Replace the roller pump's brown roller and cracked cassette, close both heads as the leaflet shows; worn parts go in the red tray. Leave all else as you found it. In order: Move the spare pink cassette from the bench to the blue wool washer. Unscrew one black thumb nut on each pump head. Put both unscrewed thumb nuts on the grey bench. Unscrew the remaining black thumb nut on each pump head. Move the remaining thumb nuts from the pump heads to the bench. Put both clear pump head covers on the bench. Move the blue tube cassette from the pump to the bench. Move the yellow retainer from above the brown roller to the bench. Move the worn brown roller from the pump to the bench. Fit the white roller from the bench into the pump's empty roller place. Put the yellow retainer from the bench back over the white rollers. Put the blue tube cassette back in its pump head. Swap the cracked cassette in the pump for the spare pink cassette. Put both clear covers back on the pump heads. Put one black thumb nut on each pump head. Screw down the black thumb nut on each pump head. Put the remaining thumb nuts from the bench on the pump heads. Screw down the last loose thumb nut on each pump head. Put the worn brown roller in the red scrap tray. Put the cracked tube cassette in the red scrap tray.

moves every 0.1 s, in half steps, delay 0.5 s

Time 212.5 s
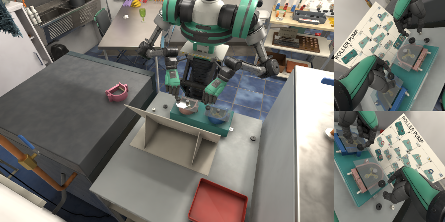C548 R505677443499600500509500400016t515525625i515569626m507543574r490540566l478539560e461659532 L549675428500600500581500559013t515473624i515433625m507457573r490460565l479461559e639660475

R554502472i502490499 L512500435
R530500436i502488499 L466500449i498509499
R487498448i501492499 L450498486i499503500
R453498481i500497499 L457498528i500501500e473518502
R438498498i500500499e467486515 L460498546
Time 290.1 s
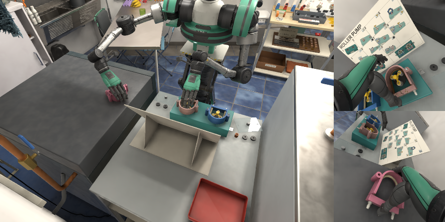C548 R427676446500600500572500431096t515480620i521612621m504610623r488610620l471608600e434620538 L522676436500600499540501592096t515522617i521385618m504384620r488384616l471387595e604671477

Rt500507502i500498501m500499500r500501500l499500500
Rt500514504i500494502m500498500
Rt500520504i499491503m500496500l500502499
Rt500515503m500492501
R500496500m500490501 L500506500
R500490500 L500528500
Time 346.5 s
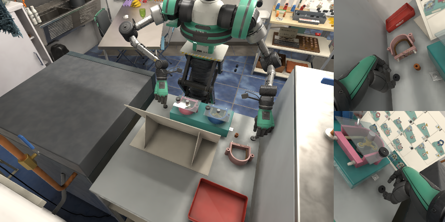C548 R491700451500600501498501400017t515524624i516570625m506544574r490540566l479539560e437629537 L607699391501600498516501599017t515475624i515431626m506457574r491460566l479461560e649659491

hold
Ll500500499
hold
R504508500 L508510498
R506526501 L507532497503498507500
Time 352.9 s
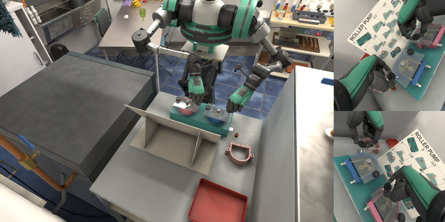C548 R536676427500600500509500400010t515530625i515566625m506544569r490541561l478540555e461627498 L575675411498600501580501560011t515472624i516436625m507456569r490459561l478460555e654650479

hold
hold
hold
hold
hold
hold
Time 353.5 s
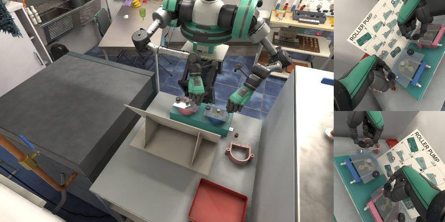C548 R536676427500600500509500400010t515530625i515566625m506544569r490541561l478540555e461627498 L575675411498600501580501560011t515472624i516436625m507456569r490459561l478460555e654650479

hold
hold
hold
hold
hold
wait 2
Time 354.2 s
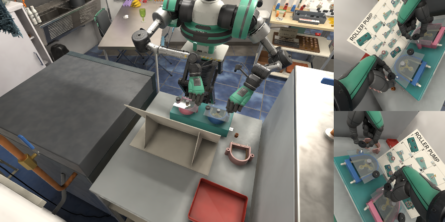C548 R536676427500600500509500400010t515530625i515566625m506544569r490541561l478540555e461627498 L575675411498600501580501560011t515472624i516436625m507456569r490459561l478460555e654650479

hold
hold
hold
hold
hold
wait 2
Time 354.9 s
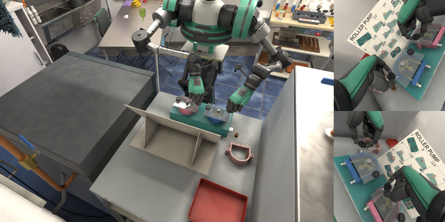C548 R536676427500600500509500400010t515530625i515566625m506544569r490541561l478540555e461627498 L575675411498600501580501560011t515472624i516436625m507456569r490459561l478460555e654650479

hold
Rt502505499
hold
hold
hold
hold
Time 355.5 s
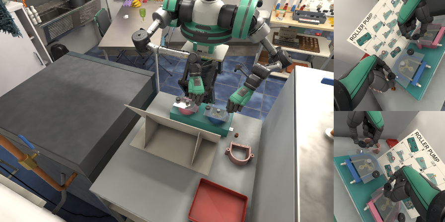C548 R536676427500600500509500400010t515530625i515566625m506544569r490541561l478540555e461627498 L575675411498600501580501560011t515472624i516436625m507456569r490459561l478460555e654650479

hold
hold
hold
hold
hold
R499500502 L497500501498500499500
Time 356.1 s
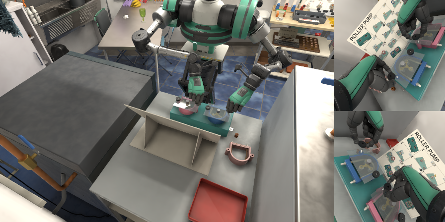C548 R536676427500600500509500400010t516530625i515566625m506544569r490541561l478540555e461627498 L575675411498600501580501560011t515472624i516436625m507456569r490459561l478460555e654650479

R500502504 L493502503
R501506505 L491502504498500499500
R501510503t499505499 L491502504498500496500
R500510500 L493502503
R500510500 L496506502
R502510501 L499510502
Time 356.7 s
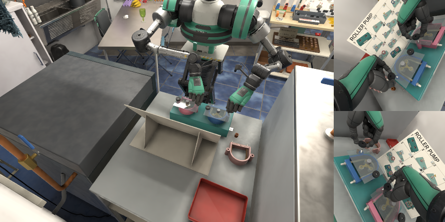C548 R536676428500600500509500400010t516530625i515566625m506544569r490541561l478540555e461627498 L575675410498600501580501560011t515472624i516436625m507456569r490459561l478460555e654650479

R500512500 L500510500
R500508500 L501508498
L500508500
R500498500 L500496500
hold
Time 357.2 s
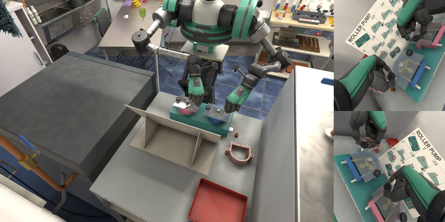C548 R536679428500600500509500400010t515530625i515566625m506544569r490541561l478540555e461628499 L573676411500600500580500560011t515472624i516436625m507456569r490459561l478460555e653650479

Rt502505499
hold
hold
L500500500
hold
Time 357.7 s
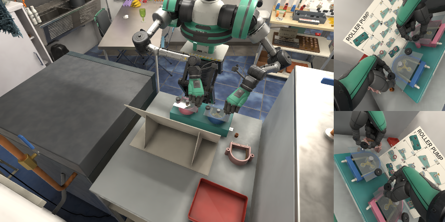C548 R536680428500600500509500400010t515530625i515566625m506544569r490541561l478540555e461628499 L573677411500600500580500560011t515472624i516436625m507456569r490459561l478460555e653651479

L500502500
L500504500
L500508500
L500510500
L502512501
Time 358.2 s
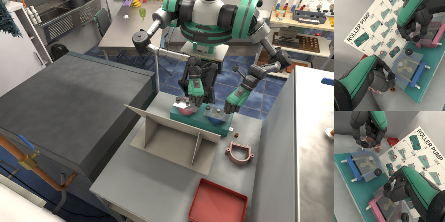C548 R536680428500600500509500400010t515530625i515566625m506544569r490541561l478540555e461628499 L573677411500600500580500560011t515472624i516436625m507456569r490459561l478460555e653650479

L500498500
hold
hold
Li500503500m500500499
hold
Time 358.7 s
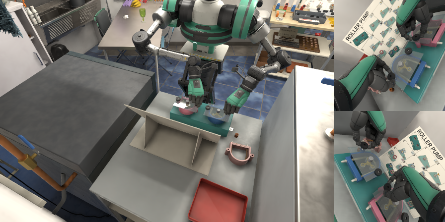C548 R536680428500600500509500400010t515530625i515566625m506544569r490541561l478540555e461628499 L573679411500600500580500560011t515472624i516437625m507456569r490459561l478460555e653651480

hold
hold
L500502500
L500506500
L501508503
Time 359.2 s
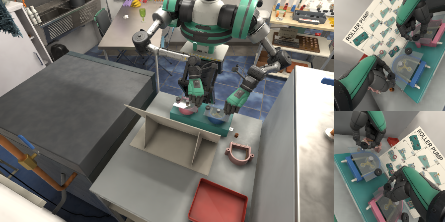C548 R536680428500600500509500400010t515530625i515566625m506544569r490541561l478540555e461628499 L573678411500600500580500560011t515472624i516436626m507456569r490459561l478460555e653651480

L499510502
L500508500
hold
hold
hold
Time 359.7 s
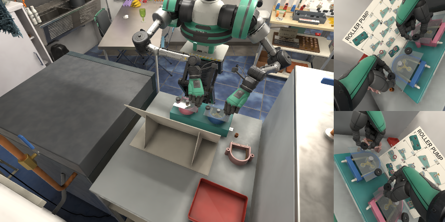C548 R536680428500600500509500400010t515530625i515566625m506544569r490541561l478540555e461628499 L573679411500600500580500560011t515472624i515436626m507456568r490459561l478460555e653651480

Ri500497500
Rt501502500i500499500 Lt500498500i500501500
Rt500499500i500500499 Lt500501500i500499500
Ri500501500
Rt500498500i500502500 Lt500502500i500498500
Rt500498500i500502500 Lt500502500i500498500
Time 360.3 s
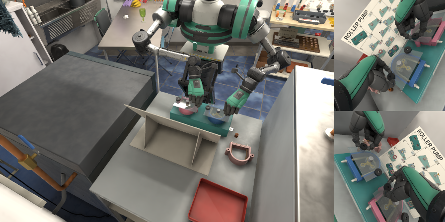C548 R536680428500600500509500400010t515530625i515566625m506544569r490541561l478540555e461628499 L573680411500600500580500560011t515472624i515437626m507456568r490459561l478460555e653651480

Ri500501500 L500500500t500503500i500497500
Rt500497500i500499500m500500501r500500501l500500501 Lt500502500i499496500m500500502r500500501l500500501
Ri500499500m500500502r500500502l500500502 Lt501500500m500501503r500500502l500501502
Li500499500m500501503l501501503
Rt500500499m500500502r500500502l500500502 Lt500499500m500500502r500500502l501501503
R501500491m500500502r500500502 L507500504t500499500m500500502r500500502
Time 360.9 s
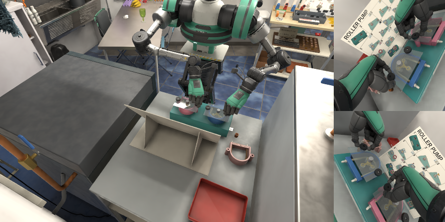C548 R536680428500600500509500400014t515527625i515569625m506544569r490541561l478540555e461628499 L573680411500600500580500560014t515475625i516434626m507456568r490459561l478460555e653651480

R502498478m500500502 L519500511m500500502r500500502
R517498473m500500502r500500502l501500501 L515498525m500500502l500500501
R537498478t500503500m500500502r500499501 L499500544i500502499
R538498511t501509499m500500502r500499501l501499501 L473502526i500507499
R515500556t502511499 L446502481i500508498
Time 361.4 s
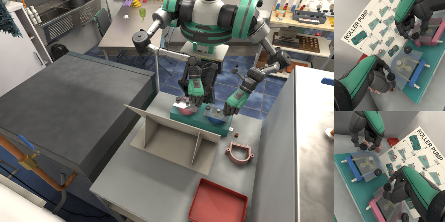C548 R536680428500600500509500400016t515525624i515568625m506544571r490541563l478540558e461628499 L573680411500600500580500560016t515475625i515431626m507457572r490459564l479461558e653651480

R485502559t501504500 L457498455i500502500
R458502519t500500501e465494523 L497498458
R448500497t500499500e467486520 L527498460i500499500
R440500499 L533498450
R449504480 L541498467t489497499
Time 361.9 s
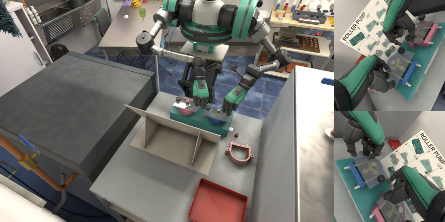C548 R542680427500600500509500400016t515524624i515568625m506543574r490540566l479539559e466629496 L572680417500600499580500560016t515475625i515431626m507457574r490459565l479461559e655651484

R480504441i500488498 L555500510t488489498
R513500440i500495499 L539502540t497495499
R539496482i500499500 L500500542t500499500
R552496506i500501500 L473500544t502501500
R562498502i500501501 L470500554
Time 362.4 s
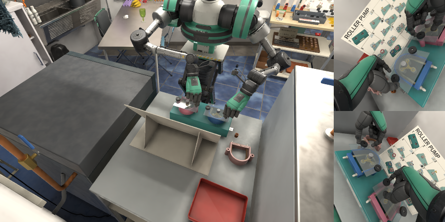C548 R532680432500600500510500400018t515526624i515575626m506543574r490540566l479539559e458628502 L573680406500600500580500560022t519482625i515432625m507457574r490459565l479461559e651651476

R552498522t513504501e524500484 L461502533i502508499
R531496561t519512501 L448500485i501508499e460520457
R492500556t511510500 L464500455i500502500
R464502518t501502500 L502500454
R447500496t497499500 L525498459i500499500
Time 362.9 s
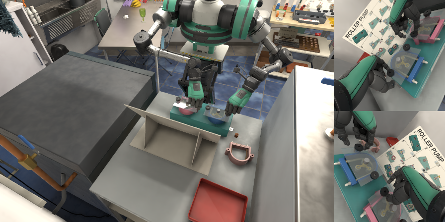C548 R536681423499600501509501400021t502519623i515568625m506543574r490540566l479539559e463628498 L575680414500600499580501560019t514474624i514424626m507457574r490459565l479461559e656649483

R439500500 L530498450t495498500
R449502480t498499500 L539498467t490494500
R481502442i500488498 L554500512t492489499
R513500440t499500500i500495499 L541502541t498496499
R539498482i499499500e532496475 L502502543t501500500
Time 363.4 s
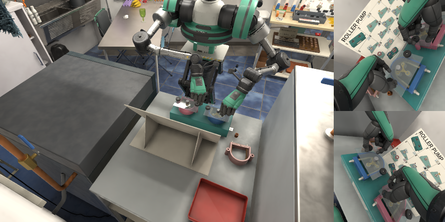C548 R539680432501600500510500401015t518527625i517570626m506544574r490540566l479539559e461629499 L570681410500600500580500560018t522478624i515432625m507457574r490459565l479461559e651652477

R552498506i500501500e530498478 L473500544t502501500
R560498501t506502500i500501500 L470500554i501502500
R551498524t514504501 L461502533i502508499
R532496564t521512501 L448500485i501508499
R495500558t513512499 L464500455i500502500
